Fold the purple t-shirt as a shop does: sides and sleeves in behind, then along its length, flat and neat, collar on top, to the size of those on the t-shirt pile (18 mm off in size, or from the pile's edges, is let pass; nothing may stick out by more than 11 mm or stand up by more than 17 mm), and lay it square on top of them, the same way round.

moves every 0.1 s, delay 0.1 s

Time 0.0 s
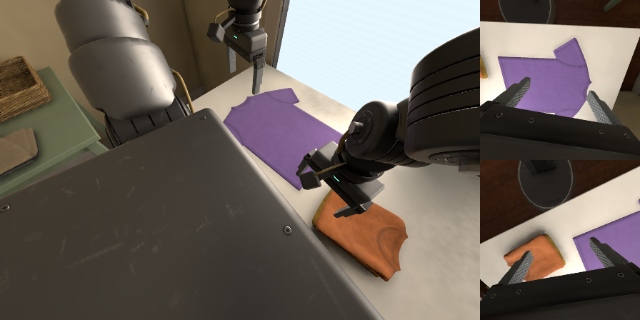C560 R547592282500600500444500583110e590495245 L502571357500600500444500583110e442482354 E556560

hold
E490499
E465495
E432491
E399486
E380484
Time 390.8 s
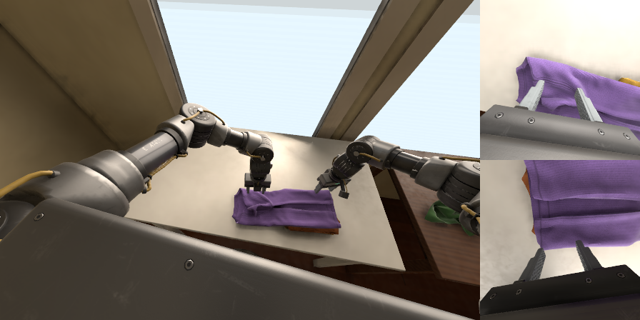C554 R598674331500600500400500490060e627577286 L519680332500600494600500496060e467579337 E514554

R498501501500513500500 L500504504
R498501500500511500500 L499504504
R498501500
hold
R500500500
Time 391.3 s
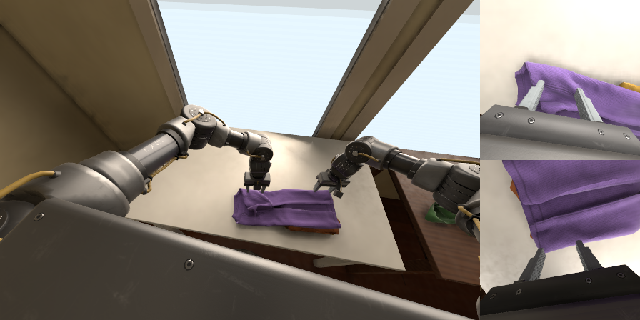C554 R597674331500600500400500505060e627578286 L519682334500600493600500496060e468580337 E514554

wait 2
R500505500 L500506500499501501500
R500511500500501500500 L500513501
R500515500 L501518500
R500514501e496504501 L500518500
R500512500 L500517500
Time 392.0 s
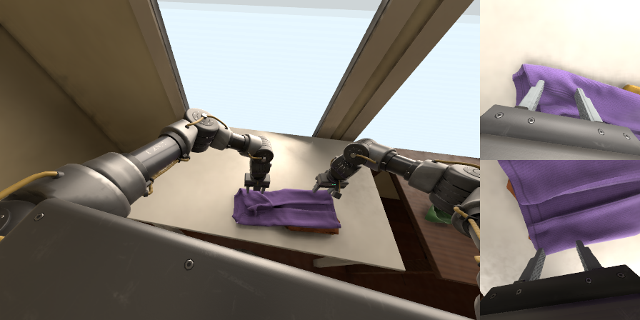C554 R597678331500600500400500505060e625580287 L519687334499600492600501495060e470583335 E514554

R500510500 L499515500
R500509500 L500512500
R500508500 L500510499
R500506500 L500506500
hold
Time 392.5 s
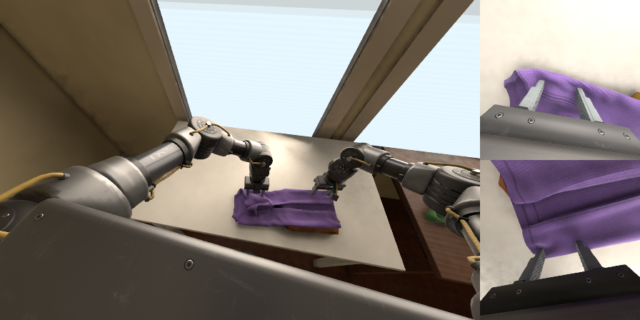C554 R597683332500600500400500505060e624582287 L519693334499600492600500495060e471587332 E514554

R500501500
hold
hold
R499490499501500500495
R498480498
R494476496501499501495
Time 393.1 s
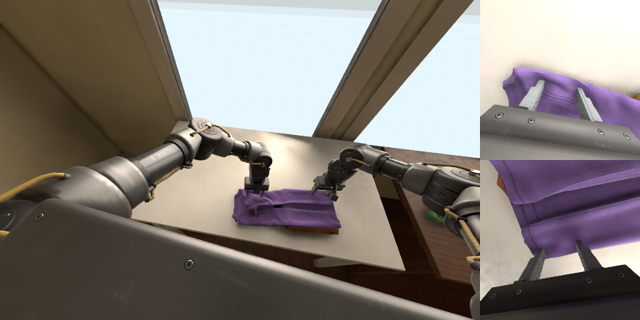C554 R597681331500600500400500505059e625581286 L519693334499600492600500495060e471587332 E514554

R489480493501499502495
R481484487
R473485484501500502495 L500501500
R464487479501500503500
R458490476502500503495
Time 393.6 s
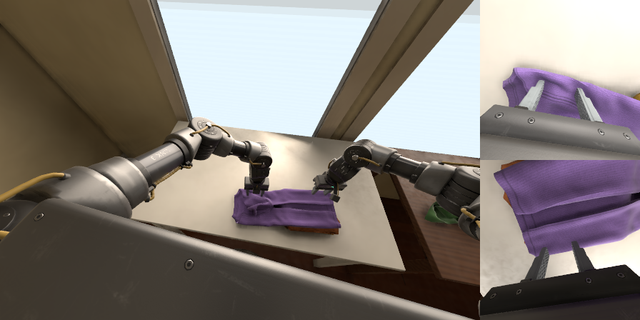C554 R589672326498600502400498504045e628578284 L519693334499600492600500495060e471587332 E514554

R455494475502500503500e494505503
R454497476502500502496
R455500477502500502500
R455501476502500502500
R455501477502500502500
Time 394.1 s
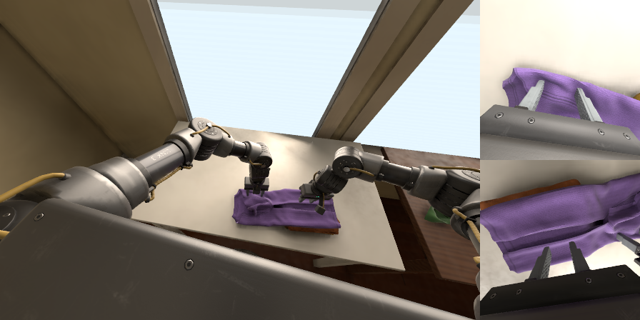C554 R568671315494600506400494504036e624583287 L519693334499600492600500495060e471587332 E514554

R454501478503500502500
R454502481503500502500
R454503485503500502500e470507519
R456504490502500502500e466500523
R456505494e463502522
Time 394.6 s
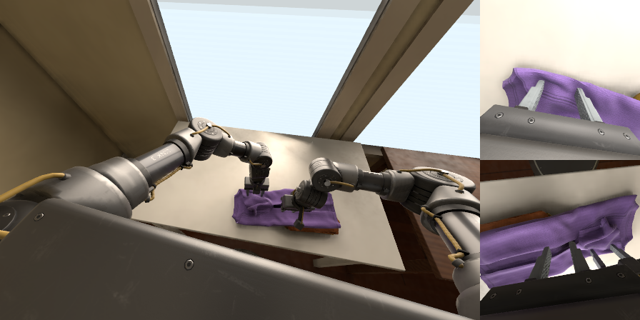C554 R547671306491599511401490504036e610588294 L519693334499600492600500495060e471587332 E514554

R458508497501500501500e461509516
R460512499e461514511
R462514501501500500500e462514509
R464515502
R467515504501500500500
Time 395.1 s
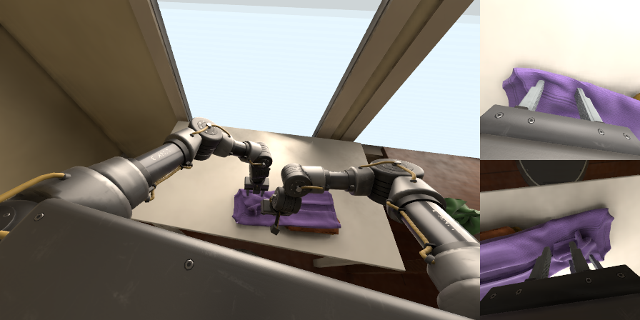C554 R528676305490599512401489504036e592593300 L519693334499600492600500495060e471587332 E514554

R472514504
R483508503
hold
hold
R501500500
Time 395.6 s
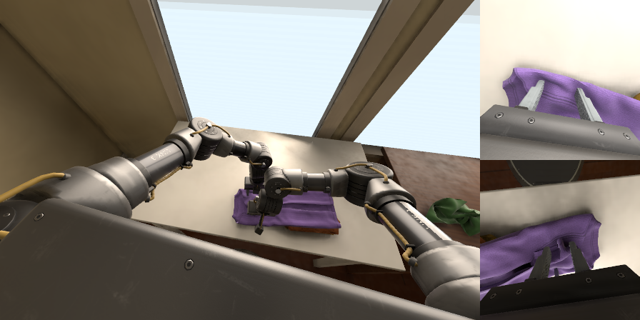C554 R519680306490599513401490504036e585596300 L519693334499600492600500495060e471587332 E514554

hold
hold
R499502501500498499496
R499505501500496498500
R499509502500494496500
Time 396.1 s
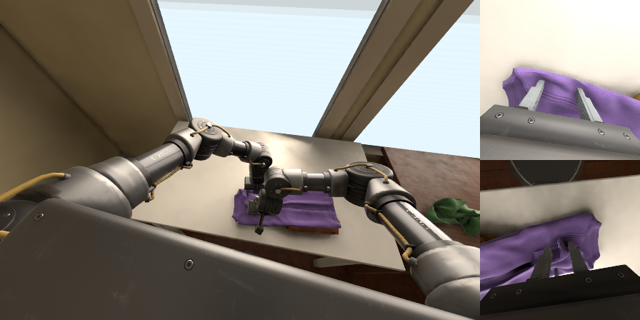C554 R519681307491599513400490502032e584596300 L519693334499600492600500495060e471587332 E514554

R499512502500493496500
R498515503501493496500
R498518504501494496500
R499519504500496496500
R499517504500497498500
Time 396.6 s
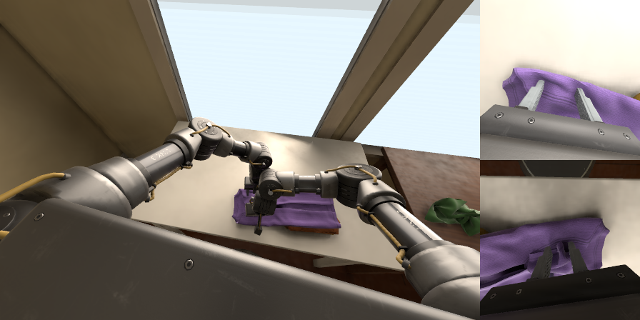C554 R518689308496599513400497492032e579599300 L519693334499600492600500495060e471587332 E514554

R500511502500499499500
R501505501
hold
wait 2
R500500500500500500495
hold
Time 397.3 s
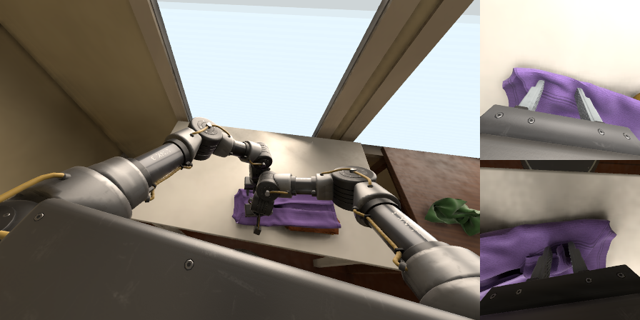C554 R518691309497599512400498491032e578600299 L519693334499600492600500495060e471587332 E514554

R500500500500500500495
R500500500500500500495
hold
R500500500500500500495
hold
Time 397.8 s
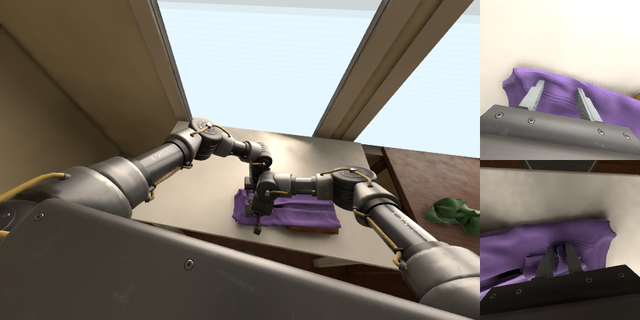C554 R518691309497599512400498491018e578600299 L519693334499600492600500495060e471587332 E514554

R500500500500500500495
hold
R500500500500500500496
hold
R500500500500500500497
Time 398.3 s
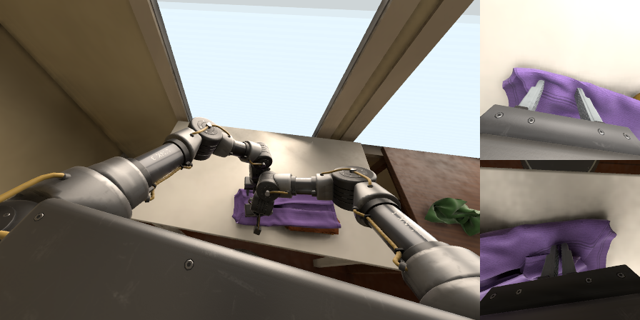C554 R518692309497599512400498491008e578600299 L519693334499600492600500495060e471587332 E514554

hold
hold
hold
R500500500500500500497
hold
hold
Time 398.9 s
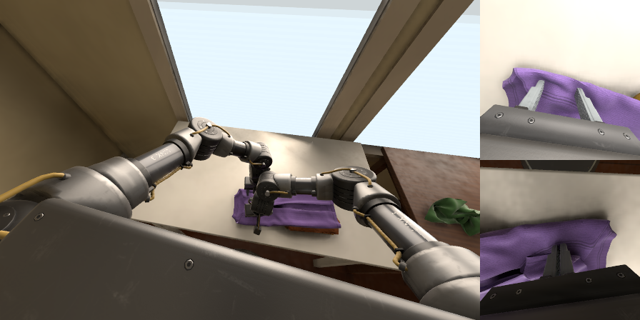C554 R518692309497599512400498491004e578600299 L519693334499600492600500495060e471587332 E514554

R499498497499500500504e498496503
R498496493498499500500
R497495490
R497497489
R497499488
R498501489
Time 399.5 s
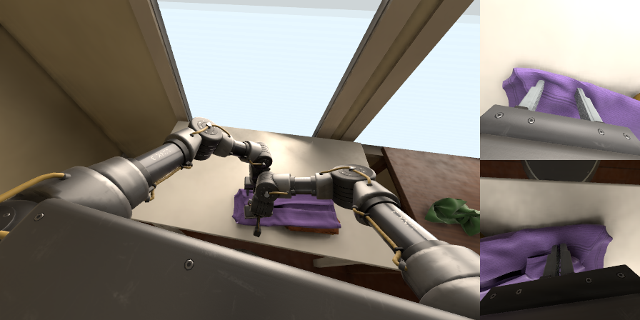C554 R518690305497599511400498490004e577600300 L519693334499600492600500495060e471587332 E514554

R498502491
R499502493
R499502495
hold
hold
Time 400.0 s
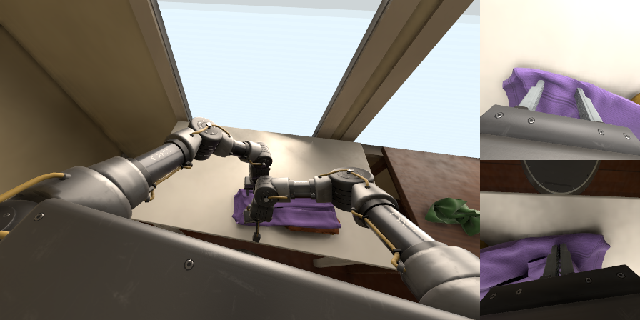C554 R517691301497599511400498490004e577601299 L519693334499600492600500495060e471587332 E514554

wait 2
R501500501499500500500
hold
R502501503498500500500
R502501502498500499500
R503502503497501499500
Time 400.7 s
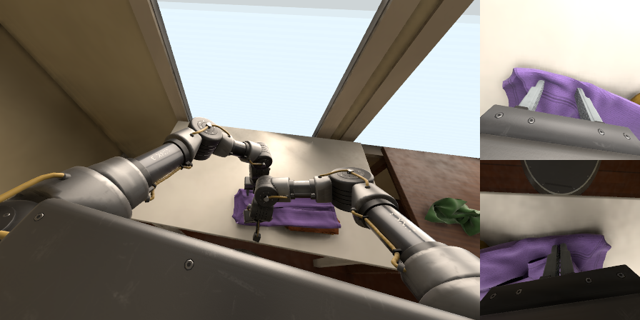C554 R518691302497600509400498491004e577601299 L519693334499600492600500495060e471587332 E514554

R502501503
R503501503498500500500
R502501502498500500500
hold
hold
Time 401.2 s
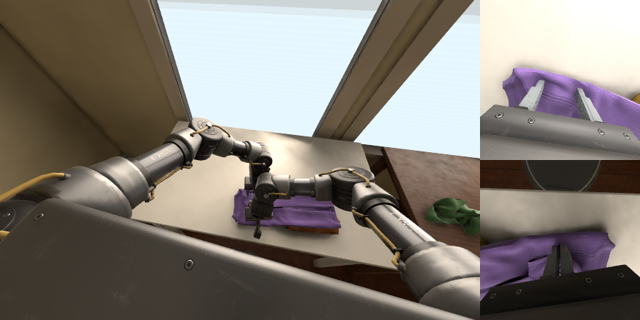C554 R519692303498600505400499491004e577600299 L519693334499600492600500495060e471587332 E514554

R500500500
hold
hold
hold
R500500500500500500534
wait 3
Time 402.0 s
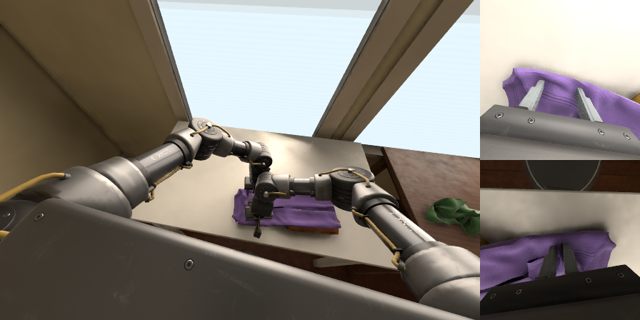C554 R519692303498600505400499491028e577600299 L519693334499600492600500495060e471587332 E514554

hold
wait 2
R501499500500499499500
hold
R501498502
R501499503500500499500
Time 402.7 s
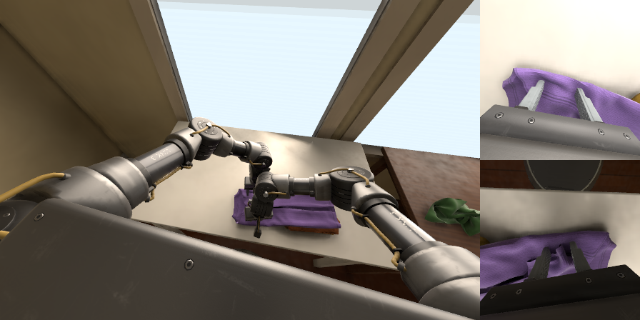C554 R519692303499600505400499491038e576600299 L519693334499600492600500495060e471587332 E514554

R502498505
R502499504500500499500
R502500504500500499500
hold
hold
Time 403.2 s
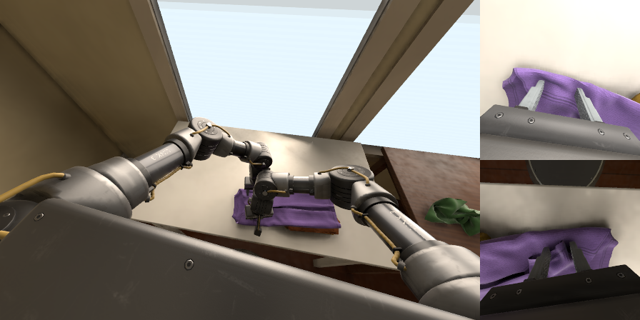C554 R520691305500600505400501491038e576599300 L519693334499600492600500495060e471587332 E514554

hold
R500503500
R500505500
R500506500
R500505500
hold
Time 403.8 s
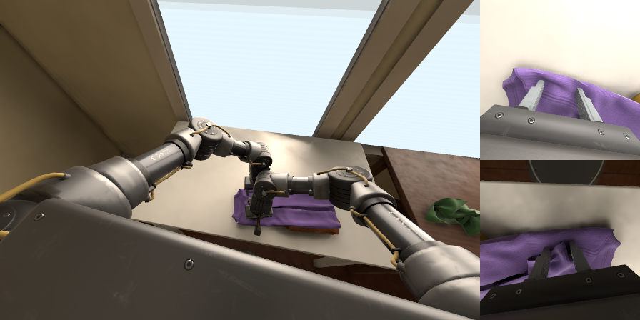C554 R520693305501600505400501491038e575600299 L519693334499600492600500495060e471587332 E514554

hold
hold
R500501500
R500502500
hold
R500502500
hold
hold
R500502500
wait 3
R501502500500501501495
R503502500
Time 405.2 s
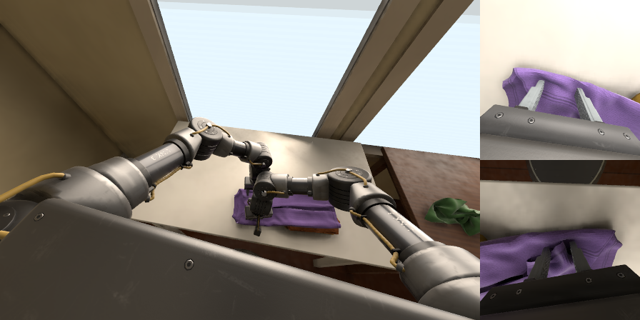C554 R520694305500600505400501491038e576601299 L519693334499600492600500495060e471587332 E514554

R504502500500500500495
R504503500500500500504
R503503500500500500504
R502502500500500500504
R501502500500500500509
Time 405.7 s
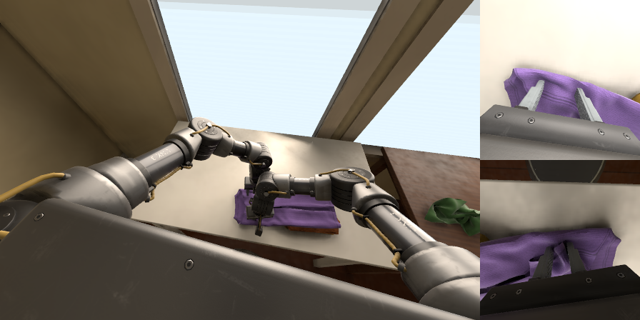C554 R521694305500600506400501491026e577601299 L519693334499600493600500495060e471587333 E514554

hold
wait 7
R501503500500500500495
R503503500
R504502500500500500495
R504502500
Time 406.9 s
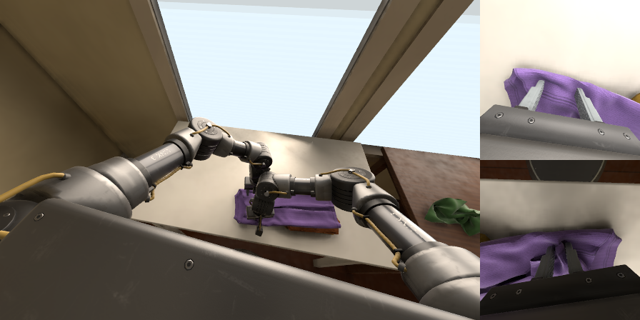C554 R522694305500600506400501491019e578601299 L519693334499600492600500495060e471587333 E514554

R503503500499500500497
R502503500
hold
hold
hold
hold
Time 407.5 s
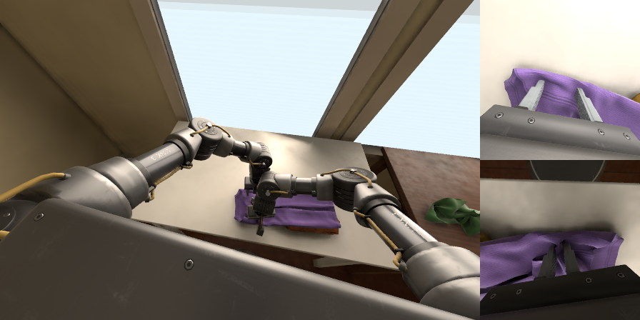C554 R522694305500600505400501491016e578601299 L519693334499600492600500495060e471587333 E514554

R502502500500500500495
R503503500
R504503500500500500495
R503503500500500500497
R503502500
R502503500500500500497
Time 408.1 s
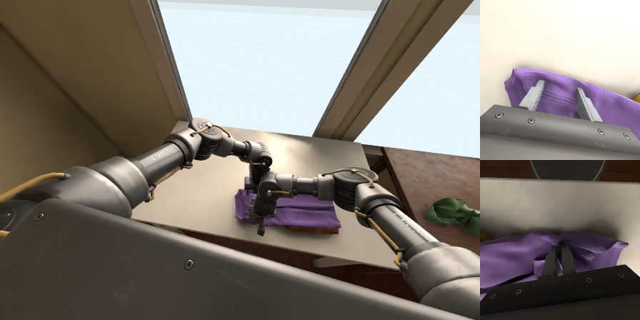C554 R523694306500600506400501491008e579601299 L519693334499600492600500495060e471587333 E514554

hold
hold
hold
R501502500499500500497
hold
hold
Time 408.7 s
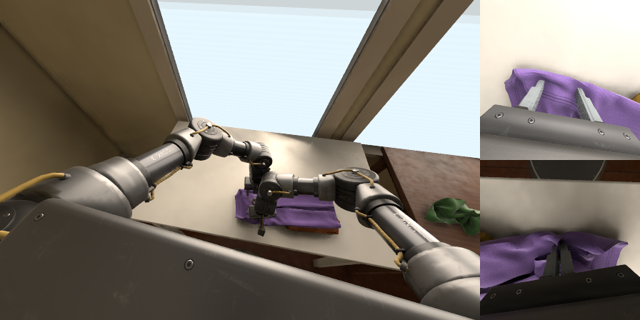C554 R523694306500600505400500491005e580600299 L519693334499600492600500495060e471587333 E514554

R501503500500500499504
hold
hold
R501503500500500500500 L500495501
L499489501
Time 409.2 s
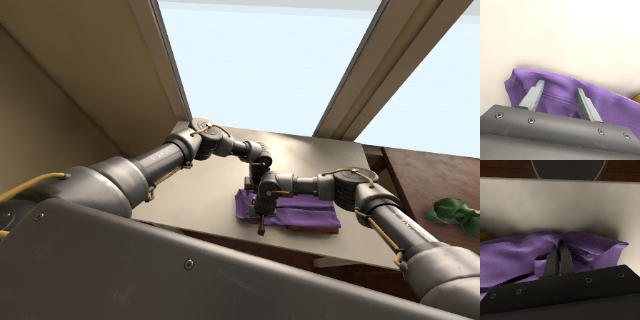C554 R523694306501600505400501491005e579600299 L519693334499600492600500495060e471587333 E514554

L498486502
L497489502
L497493501
hold
L500499500500500500500
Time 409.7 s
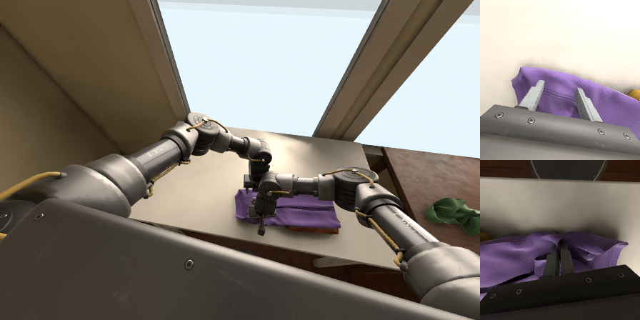C554 R523694306500600506400501491005e580601299 L518688335499600493600500495060e469584335 E514554

hold
hold
L493498502500500499495
L485496504
L477495506501499498495
L474497506500499498495
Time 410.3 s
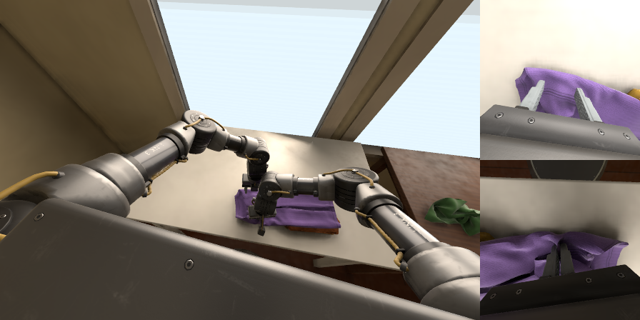C554 R523694306500600506400501491005e579601299 L515687336500600493600499495055e463583337 E514554

L474499506
L477500505500500499500
L481503503501500499504
L484506502501500499504
L486508501501500499504
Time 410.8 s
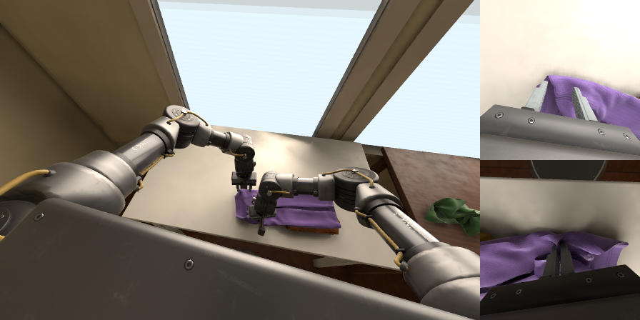C554 R523694306500600506400501491005e579601299 L504687338503600494600497496044e452583340 E514554

L489507501501500499504
L493505501
hold
hold
hold
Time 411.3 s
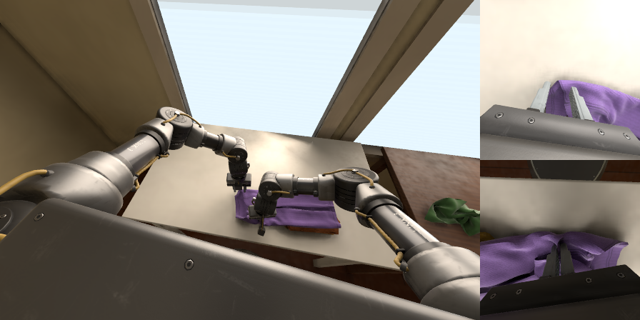C554 R523694306500600506400501491005e580601299 L500689338504600495600496496038e449584340 E514554

hold
L500504501500501501503
L500509501e507502498
L500512501
L500511501500500500496
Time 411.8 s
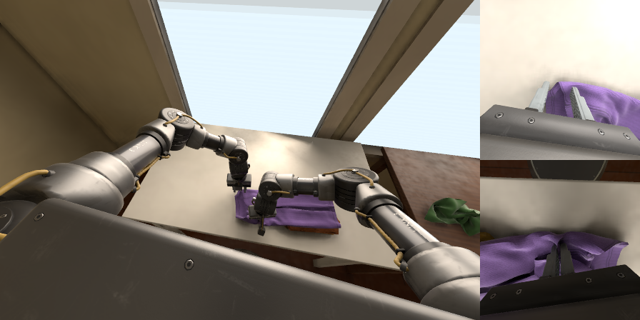C554 R523694306500600506400501491005e580601299 L500692338503600495600497495041e450585339 E514554

L500507501
L500504500
L500501500
hold
hold
hold
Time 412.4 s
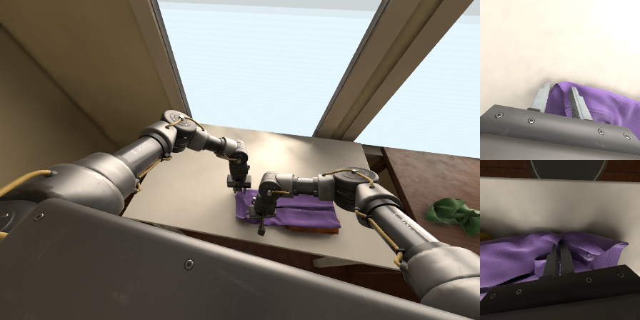C554 R523694306500600506400501491005e579601299 L500694338503600495600497495037e451586339 E514554

hold
L502501500499500500495
L504501500
L506501500499500500495
L505501500500500500495
L504501500
L501501500500500500495
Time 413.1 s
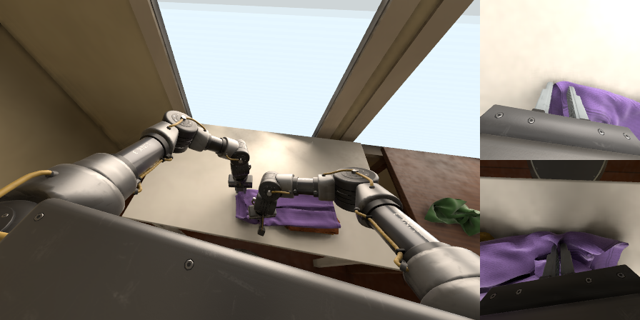C554 R523694306500600506400501491005e579601299 L502694338503600494600496495028e452586338 E514554

L501501500
L500501500500500500497
hold
hold
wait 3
L501501501500500501495
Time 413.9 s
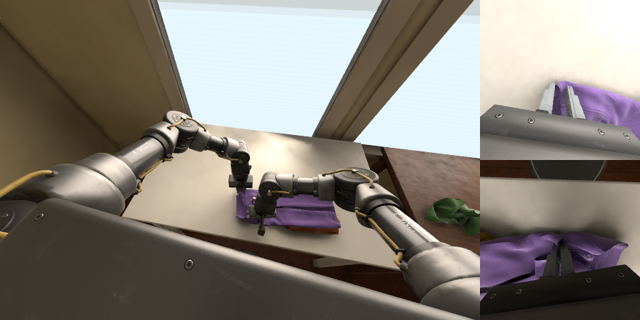C554 R523694306500600506400501491005e579601299 L502694338504600494600496495021e452586338 E514554

L503502501
L505502500
L505501500500500500504
L503501500500500500504
L502502500500500500504
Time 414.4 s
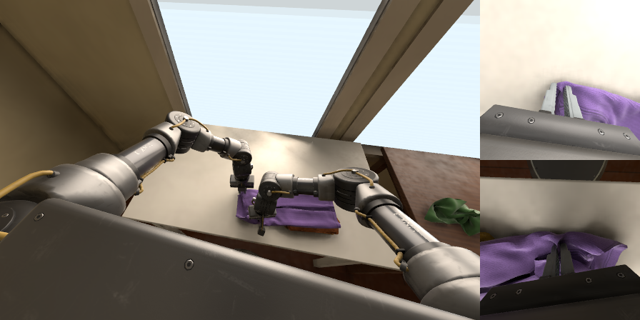C554 R523694306500600506400501491005e579601299 L504694338503600494600497495011e454586338 E514554

L501502500500500500504
hold
L501501500500500500504
hold
L500502501500500500504
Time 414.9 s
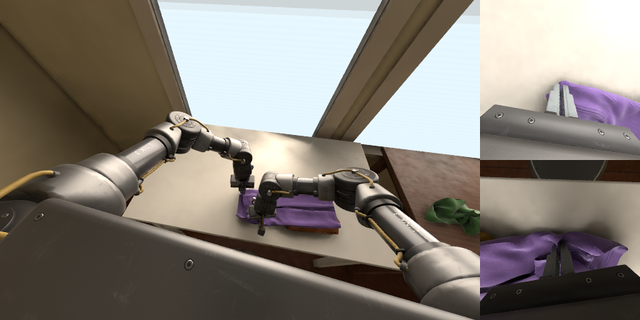C554 R523694306500600506400501491005e579601299 L504694338503600495600497495004e454586338 E514554

L500502501
hold
hold
R501501500500500501500 L501499500
R501498500 L501497500500499499500
R502496500500500502500 L503493500500499498500
